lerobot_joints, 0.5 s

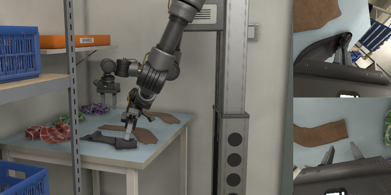R joints 6 -2 -8 95 -6 -102 126, 445 -194 882, 0 0 -100, 93 -37 0, 50. L joints 25 5 -96 73 25 -113 62, 337 133 814, 21 68 -70, -14 73 67, 6. Torso joints 945. Base. Camera 243 1485 1236, 1 -98 -18, -100 -1 -1
{"right_j1.pos": 6.1, "right_j2.pos": -2.0, "right_j3.pos": -7.7, "right_j4.pos": 95.4, "right_j5.pos": -6.1, "right_j6.pos": -101.9, "right_j7.pos": 125.7, "right_grip.pos": 46, "left_j1.pos": 25.1, "left_j2.pos": 5.0, "left_j3.pos": -95.6, "left_j4.pos": 73.3, "left_j5.pos": 25.1, "left_j6.pos": -112.9, "left_j7.pos": 62.3, "left_grip.pos": 5, "t1.pos": 945.0, "forward.pos": 0.0, "left.pos": 0.0, "turn_left.pos": 0.0}

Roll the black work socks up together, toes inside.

{"right_j1.pos": 6.1, "right_j2.pos": -2.0, "right_j3.pos": -7.7, "right_j4.pos": 95.4, "right_j5.pos": -6.1, "right_j6.pos": -101.9, "right_j7.pos": 125.7, "right_grip.pos": 46, "left_j1.pos": 25.3, "left_j2.pos": 5.1, "left_j3.pos": -95.7, "left_j4.pos": 73.7, "left_j5.pos": 25.1, "left_j6.pos": -113.2, "left_j7.pos": 62.4, "left_grip.pos": 18, "t1.pos": 945.0, "forward.pos": 0.0, "left.pos": 0.0, "turn_left.pos": 0.0}
